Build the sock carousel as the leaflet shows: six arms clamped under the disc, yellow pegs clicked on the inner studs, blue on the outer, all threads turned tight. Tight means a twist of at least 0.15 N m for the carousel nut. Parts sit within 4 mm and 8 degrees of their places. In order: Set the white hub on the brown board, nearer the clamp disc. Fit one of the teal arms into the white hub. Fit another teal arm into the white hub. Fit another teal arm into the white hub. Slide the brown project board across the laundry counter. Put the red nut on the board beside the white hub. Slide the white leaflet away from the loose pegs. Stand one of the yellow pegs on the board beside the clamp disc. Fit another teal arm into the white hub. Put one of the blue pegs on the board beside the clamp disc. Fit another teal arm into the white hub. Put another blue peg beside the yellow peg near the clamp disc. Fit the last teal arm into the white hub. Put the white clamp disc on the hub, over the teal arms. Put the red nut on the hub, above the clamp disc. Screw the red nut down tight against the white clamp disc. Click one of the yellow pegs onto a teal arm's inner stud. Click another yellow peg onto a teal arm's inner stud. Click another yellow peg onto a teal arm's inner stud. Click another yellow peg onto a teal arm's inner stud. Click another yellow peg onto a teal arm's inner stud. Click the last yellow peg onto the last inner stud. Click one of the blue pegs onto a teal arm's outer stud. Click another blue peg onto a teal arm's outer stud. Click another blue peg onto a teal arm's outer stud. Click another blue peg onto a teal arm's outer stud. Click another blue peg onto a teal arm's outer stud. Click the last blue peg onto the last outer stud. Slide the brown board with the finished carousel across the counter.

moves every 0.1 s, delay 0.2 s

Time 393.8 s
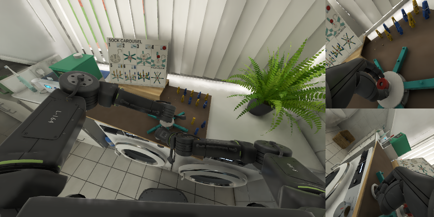C550 R496639318492593535417474550000t518537568i514540605m505537562r491534556l481533550e593598279 L507630343500600500502500400023t512479605i520443605m505443606r492467556l482467550e438554313 E502549

Lt501492498i499502499m500504498
Lt501483495i499505498m500508497r500500498l500500498
Lt501483495i499506498
Lm499508497r500500497l501500498
L499499499500515500500i499507498l501500498
L499500499500537500500m500509497r500500498e476490497
L499500499500555500500t501484495m500509497r500500498l500500498
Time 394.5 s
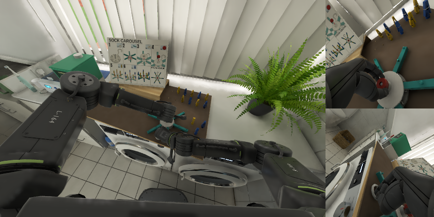C550 R496639318492593535417474550000t518537568i514540605m505537562r491534556l481533550e593598279 L507630343500600500502500400020t513477604i520445605m505444605r492467553l482467548e439554313 E502549

L498500498500564500500t501481494i499508498m500510496r500500498l500500498e473477494
L498499498500557499500t500479493i499509497r500500498
L498499499500542499500m500511496r500500498l500499498
L499499499500529499500r500499498e497485498
L499499499500522499500
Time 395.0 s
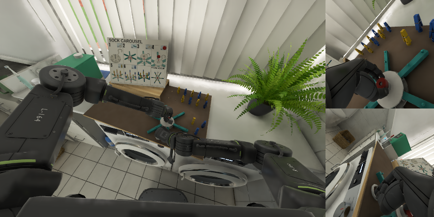C550 R496639318492593535417474550000t518537568i514540604m505537562r491534556l481533550e594598279 L507630343499600499440499420019t513476604i520445605m505444605r492467550l482467545e430547312 E502549

L499499499500520499500e507486500
L499500499500519499500
L500500496499519500500r500499499l500499499e527473501
L501500498500519500500e521482501
L501500500501521500500e489518500
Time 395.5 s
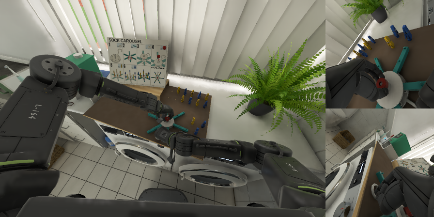C550 R496639318492593535417474550000t518537568i514540605m505537562r491534556l481533550e593598279 L507630342500600499416500446019t513476604i520446605m505444605r492466549l482466544e431541311 E502549

L500499501502523500500
L498499500501526500500r499499499
L497499500500528499500
L497500499499532499500
L498500498499544499500
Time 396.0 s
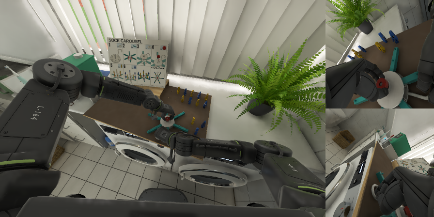C550 R496639318492593535417474550000t518537568i514540605m505537562r491534556l481533550e593598279 L507630343499600500403499474019t513477604i520446605m505444605r492465547l482465543e429546311 E502549

L499500498500556500500e523539502
L499500498500565499500
Ri500501500 L500499497499562498500
L500499497499544498500
Ri500499500 L500499497499524499500
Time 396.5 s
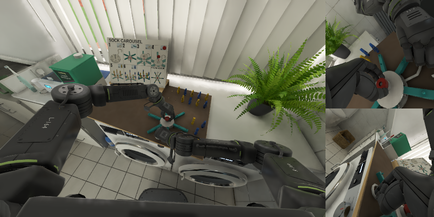C550 R496639318492593535417474550000t518537568i514540605m505537562r491534556l481533550e593598279 L507630343498600500407498537019t513477604i520446605m505444605r491465547l482465543e431563311 E502549

Ri500499500
hold
hold
hold
Lt500482494i499507498m500510496r500499500
